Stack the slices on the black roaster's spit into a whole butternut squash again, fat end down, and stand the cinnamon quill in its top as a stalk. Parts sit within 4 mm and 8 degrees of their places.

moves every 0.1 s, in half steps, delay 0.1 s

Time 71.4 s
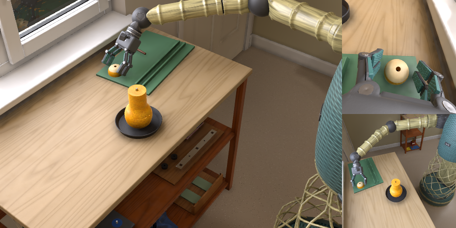C542 R442787637450569448429500570084e589726661

hold
R498498499
hold
hold
R501496498
R501482498
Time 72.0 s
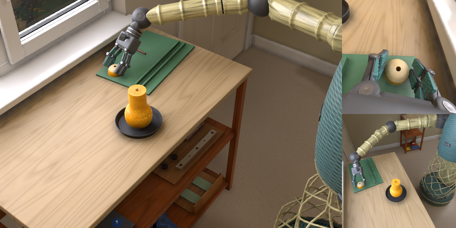C542 R442787637450569448429500570063e589726661

R502464494
R509440474
R518424452
R527426428
R534438411
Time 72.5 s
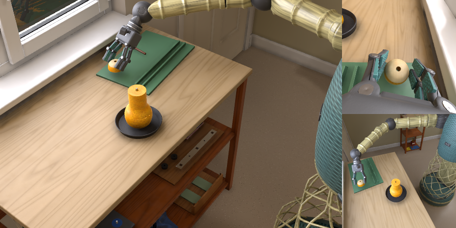C542 R444776632449569449429500570063e592719664

R537448405
R536448402
R536446402
R536446402
R536446402
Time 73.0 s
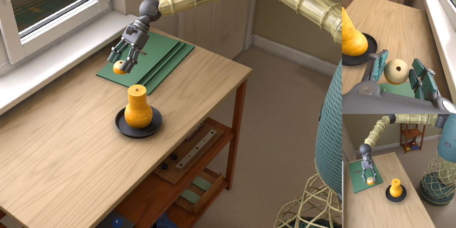C542 R454761607449570449429500570063e598706668

R536448402
R536446402e496440489
R538448403e496436486
R537446405e494434482
R535452407
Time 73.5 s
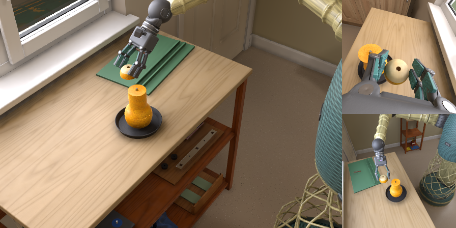C542 R464747581449570449429500570063e598690666

R531474418
R524500439
R513518466
R505520488
R503514497
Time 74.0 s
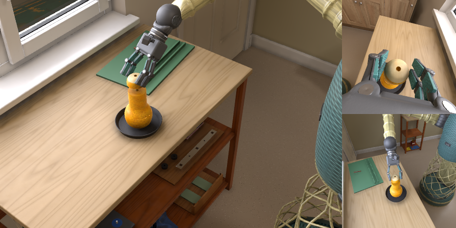C542 R471743563450570449429500570063e595679661

hold
hold
hold
R499502502
R502506501
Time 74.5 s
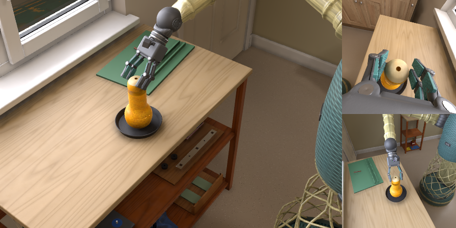C542 R471745562450570449429500570063e595680661

R503510503
R502510501
R500510500
R501512498
R501512498
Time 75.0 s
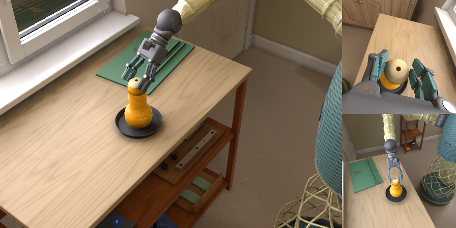C542 R471748563450570449429500570063e595681661

R501508498
R500506500
R500506500
R500506500
R501504498
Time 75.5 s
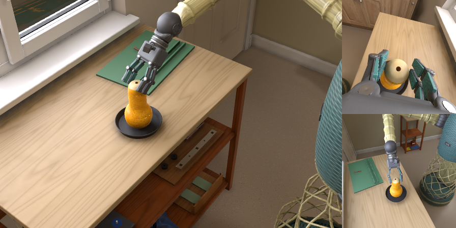C542 R471750563450569449429500570063e595682661

R501506498
R500500500
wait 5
R501500498500500500521
hold
hold
hold
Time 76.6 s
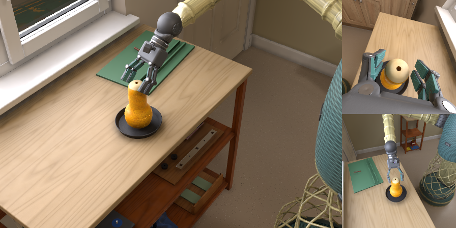C542 R471750563450569449429501570083e595682661

R500496500
R500484500501504498500
R500468500501508496500
R498436499501516490500
R499414504500524484500
